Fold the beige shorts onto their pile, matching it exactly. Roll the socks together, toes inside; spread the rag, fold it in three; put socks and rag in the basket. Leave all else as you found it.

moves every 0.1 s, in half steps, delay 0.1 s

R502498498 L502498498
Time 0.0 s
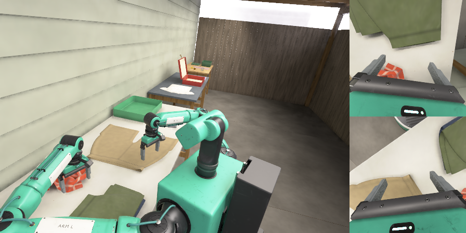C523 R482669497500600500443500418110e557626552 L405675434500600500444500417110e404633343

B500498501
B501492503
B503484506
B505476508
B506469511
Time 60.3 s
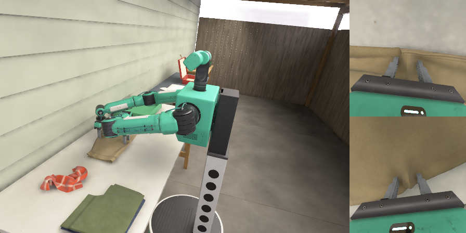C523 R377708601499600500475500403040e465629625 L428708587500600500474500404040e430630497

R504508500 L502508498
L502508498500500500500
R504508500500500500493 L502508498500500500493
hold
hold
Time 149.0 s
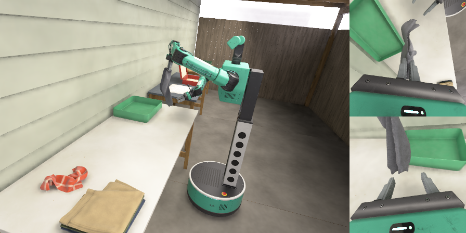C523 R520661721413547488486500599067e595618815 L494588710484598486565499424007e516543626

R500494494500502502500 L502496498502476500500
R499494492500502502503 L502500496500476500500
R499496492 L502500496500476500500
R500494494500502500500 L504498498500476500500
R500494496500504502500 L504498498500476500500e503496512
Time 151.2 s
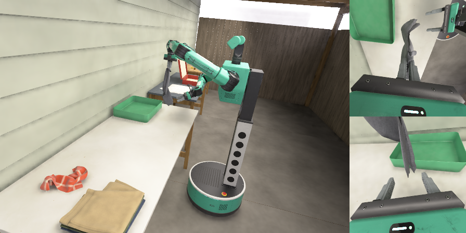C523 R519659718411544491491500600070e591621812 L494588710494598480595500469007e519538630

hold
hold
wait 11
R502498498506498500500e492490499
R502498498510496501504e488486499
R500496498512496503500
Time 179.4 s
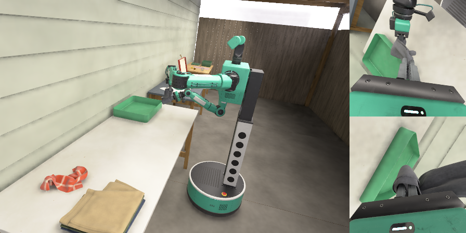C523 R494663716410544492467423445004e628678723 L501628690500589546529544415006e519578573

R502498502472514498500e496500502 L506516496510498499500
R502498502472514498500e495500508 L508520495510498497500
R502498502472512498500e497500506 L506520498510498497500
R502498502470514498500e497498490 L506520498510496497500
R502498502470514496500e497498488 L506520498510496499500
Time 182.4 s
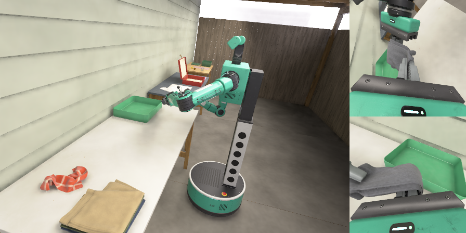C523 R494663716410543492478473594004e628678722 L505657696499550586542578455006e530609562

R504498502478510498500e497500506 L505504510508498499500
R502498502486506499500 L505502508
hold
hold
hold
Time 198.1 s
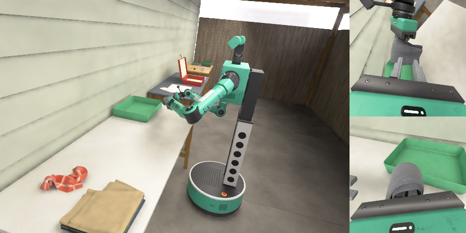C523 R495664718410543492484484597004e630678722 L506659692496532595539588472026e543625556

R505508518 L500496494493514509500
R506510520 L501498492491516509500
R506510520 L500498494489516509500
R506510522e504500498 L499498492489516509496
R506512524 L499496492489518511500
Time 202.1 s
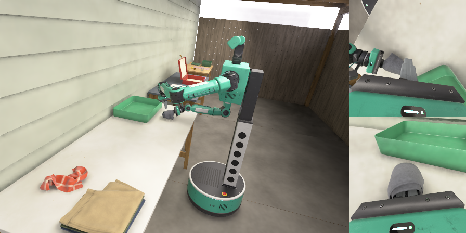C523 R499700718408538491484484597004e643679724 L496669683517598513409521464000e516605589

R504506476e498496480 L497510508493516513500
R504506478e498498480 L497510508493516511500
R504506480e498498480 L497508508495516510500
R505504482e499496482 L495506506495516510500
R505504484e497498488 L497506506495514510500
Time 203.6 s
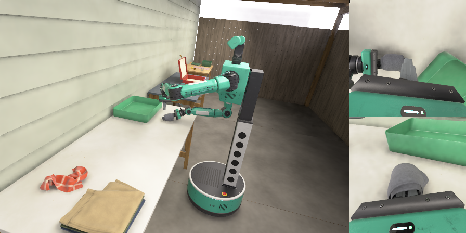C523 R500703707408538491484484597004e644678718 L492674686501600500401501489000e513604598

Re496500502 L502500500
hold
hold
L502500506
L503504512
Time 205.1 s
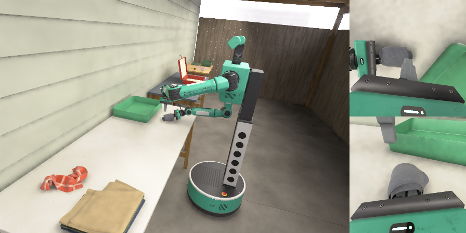C523 R500703706408538491484484597004e643678718 L494683699500600500400500491000e514610611

L508528525
L506528524
L508532519
L505532518
L505532512
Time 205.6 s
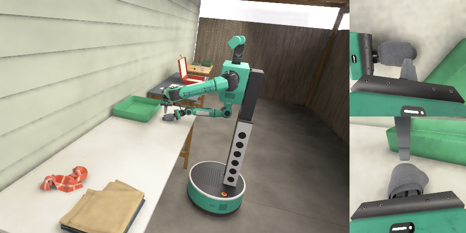C523 R500703706408538491484484597004e643678718 L495692705500600500400500491000e515614617

L505530510
L504530506
L504528504
L502526500
L502526498
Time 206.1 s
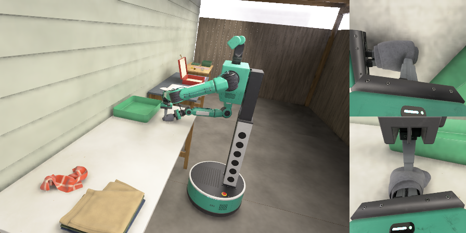C523 R500704706409540491484484597004e643678718 L495699706500600500400500491000e516618620

L504526498
L506526498
hold
hold
L510516497
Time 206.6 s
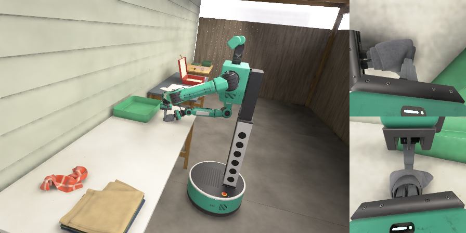C523 R500705706409540491484485597004e644678718 L494701706499600501400499491000e517619620

hold
hold
R496488500 L512508499
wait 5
L512508499
hold
hold
R496490500500502504510
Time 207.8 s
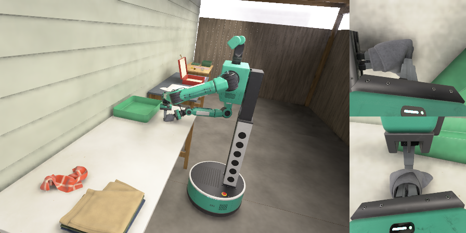C523 R501704706409540491484485597004e644678718 L494701706499600501400499491000e517619620

R496490500500502504505
hold
hold
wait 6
R498490500
R500488502
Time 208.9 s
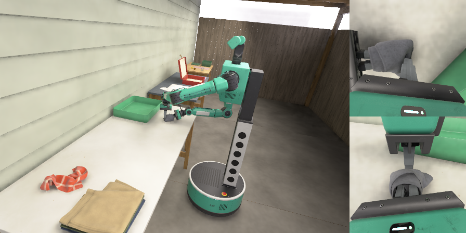C523 R501704706409540492485484598007e644678717 L494701706499600501400499491000e517619620

R504488502
R506488502
R508490501
R508492501
R508494501 L506506500
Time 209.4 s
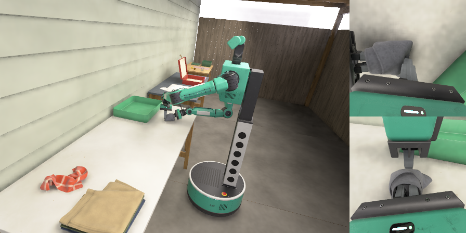C523 R502702706408539492485484598007e646678716 L495702706499600501400499491000e517619620

R508494501
R508494501 L504504498
R506496502 L504502500
L504504500
hold
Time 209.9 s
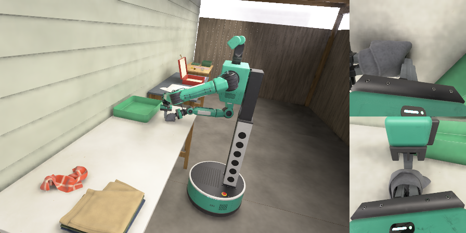C523 R503701707408539492485484598007e647678717 L495703706500600500400500491000e517620621

L502502500
L502498500
L502496500500504500500
L500496500500508500500
L500494500500510500500
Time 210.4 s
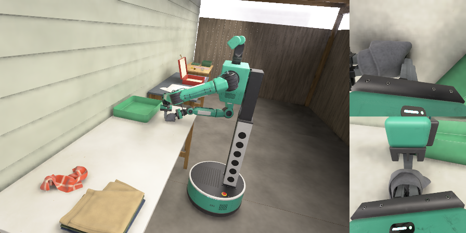C523 R504701707408539492485484598007e647678717 L495704706500600500400500494000e517620621

L500488500500512500500
L498484500500516500500
L498482500500518500500
L498482498500520500500
L498482498500520500510
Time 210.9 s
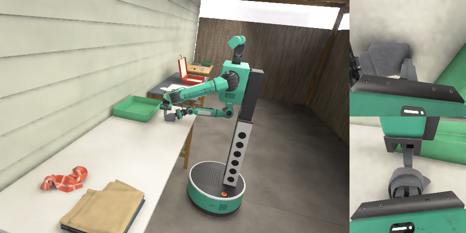C523 R503701707408539492485484598007e647678717 L494700706500600500400500508000e516618620

L496480498500522500500
L496478500500524500518
L498480500500528500500
L500482500500532500509
L500482498500536502500
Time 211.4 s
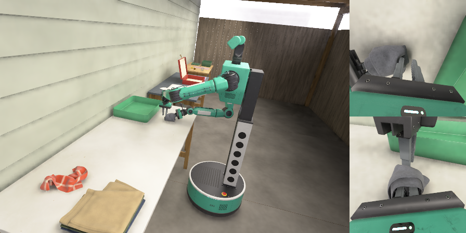C523 R503701707408539492485484598007e647678717 L493696706500600500405500532028e515615620

L500480500500536502509e492480503
L500482500498538500500
L500484500500538500510
L502486500500538500500
L504486500500536500509
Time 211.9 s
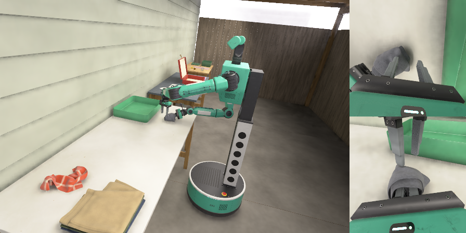C523 R503701707408539492485484598007e647678717 L493692706500600500421500562047e514611619

L506490502500538500500
L508492501500538500510
L508494501500536500500
L508494499500534500509
L510496499500536500500
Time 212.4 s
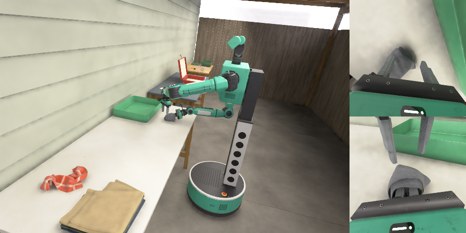C523 R503701707408539492485484598007e647678717 L494690706500600500446500584075e513609619

L510496501500534500510e498490502
L510498501500532500500
L510498501500530502500
L510500501500528502500
L508498501500526500500
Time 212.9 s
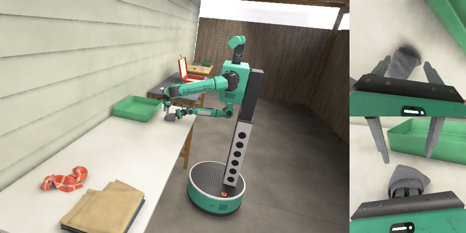C523 R503701707408539492485484598007e647678717 L496690706500600500473500596085e513608619

L508498501500524500500
L508498499500520500500
L508500499500516500500
L506500500500514500500
hold
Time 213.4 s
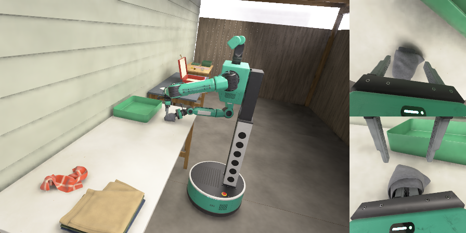C523 R503701707408539492485484598007e647678717 L498690706500600500490500599085e513608619

hold
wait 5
L504502500
L506506500
L506510500
L506510500
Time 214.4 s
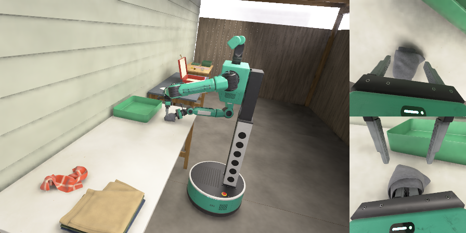C523 R503701707408539492485484598007e647678717 L498691706500600500491500600085e513608619

L508514499
L508516499
L508518501
L506518502
L506520500
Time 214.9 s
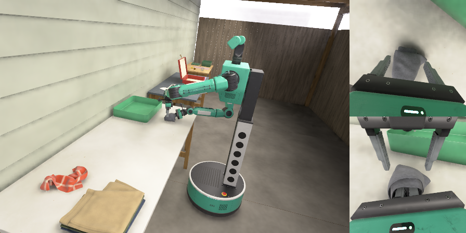C523 R503701707408539492485484598007e647678717 L499696706500600500491500600085e514611620

L504520500
L502520500e503506508
L502520500
L502520500
L502518500
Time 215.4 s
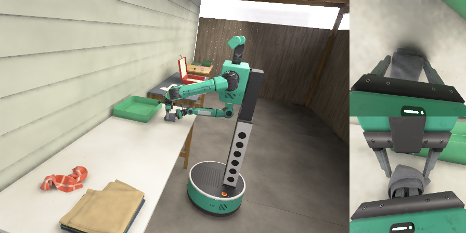C523 R503701707408539492485484598007e647678717 L500701706500600500491500600085e515613621

L502516500
L500514500
L500510500
L500508500
hold
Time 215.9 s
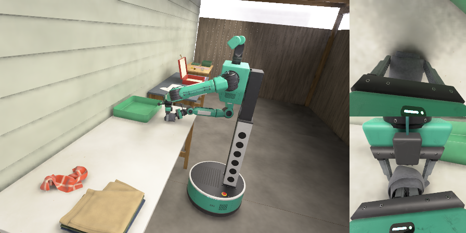C523 R503701707408539492485484598007e647678717 L499706706500600500491500600085e516616622

hold
hold
L502498500502500500497
hold
L502498500500500500500
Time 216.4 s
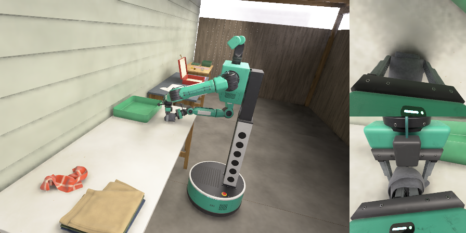C523 R503701707408539492485484598007e647678717 L499706706500600501491499600082e516616622

L502498502498500500497
hold
L502498500500500500497
hold
L502498498500500500497
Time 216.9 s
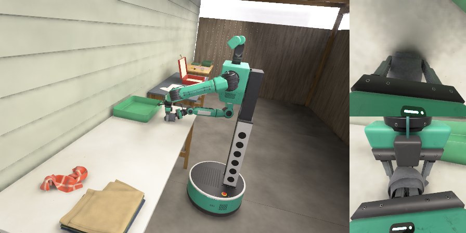C523 R503701707408539492485484598007e647678717 L499706706500600500491500600076e516616622

hold
L502498500500500500497
hold
hold
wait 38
L502498500500500500497
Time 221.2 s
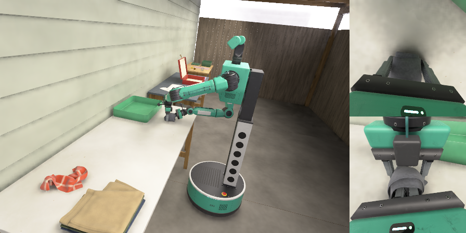C523 R503701707408539492485484598007e647678717 L499706706500600500491500600070e516616622

hold
L502500500500500502497
hold
L502498500500500500497
hold
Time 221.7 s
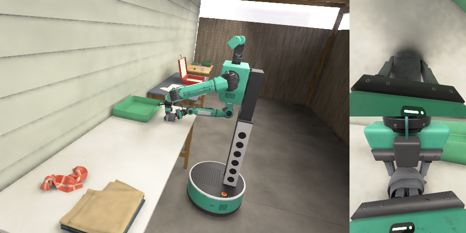C523 R503701707408539492485484598007e647678717 L499706706500600500491500600062e516616622

L502498500500500500497
hold
L502498500500500500497
hold
L502498500500500500497
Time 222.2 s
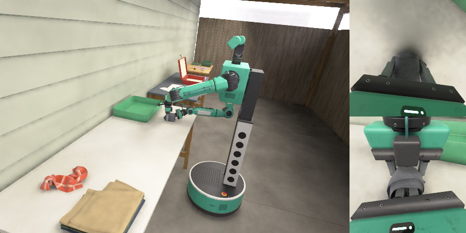C523 R503701707408539492485484598007e647678717 L499706706500600500491500600056e516616622

hold
L502498500500500500497
hold
L502498502500500500497
hold
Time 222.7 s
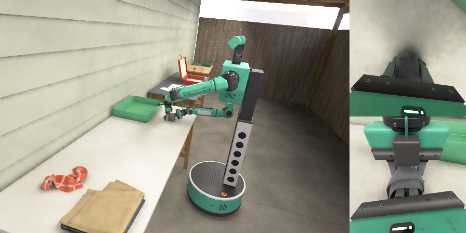C523 R503701707408539492485484598007e647678717 L499706706500600500491500600048e516616622

L502498500500500500497
L502498500
L502498500500500500497
hold
L502498500500500500497
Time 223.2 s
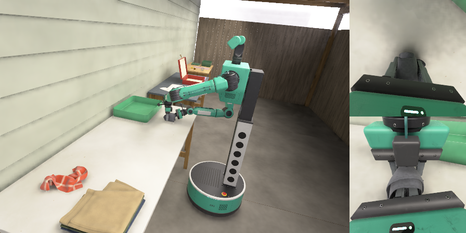C523 R503701707408539492485484598006e647678716 L499706706500600501491499600044e516616622

hold
L502498500498500500497
hold
L502498502500500502497
hold
L502498500500500500497
hold
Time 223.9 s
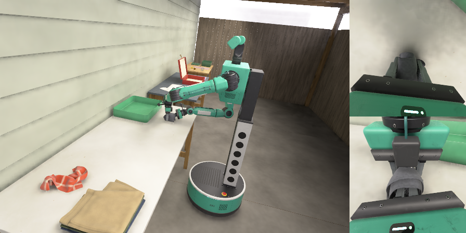C523 R503701707408539492485484598006e647678716 L499706706500600501491499600042e516616622

L502498500500500500497
hold
L502498500498500500497
hold
hold
hold
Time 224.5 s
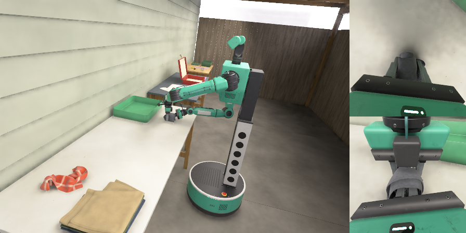C523 R503701707408539492485484598005e647678716 L499706706500600500491500600042e516616622

hold
R502498500500498500505
L502498502500500500500
hold
L502498500
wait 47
R506498500
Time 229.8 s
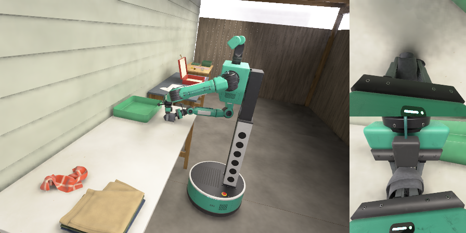C523 R503701707408539492485485598007e647678717 L499706706500600500491500600043e516616622

R510496499e505498490
R512494499
R512494499 L502498500500500500497
R510494501 L502498502500500500497
R510494501 L502500502500500500497
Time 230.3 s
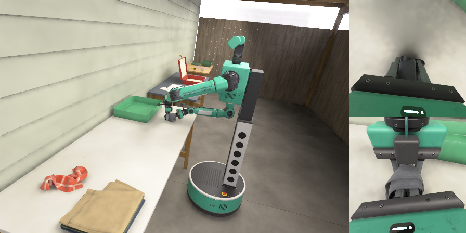C523 R506701707408539492484484598009e650678716 L499706706500600500491500600039e516616622

R510494501 L502500502500500500497
R510494499 L502498500500500500497
R510492499 L502498500500500500497
R510494501 L502498500500500502497
R510494501 L502500500500500502497
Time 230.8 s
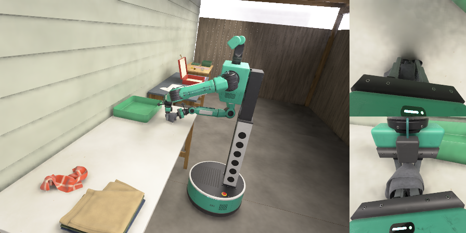C523 R508700707408539492484484598009e652677716 L499706706500600500491500600032e516616622

R510494501 L502500500500500500497
L502500498500500500497
L502498500500500500497
R502498500 L502498500500500500497
L502498500500500500497
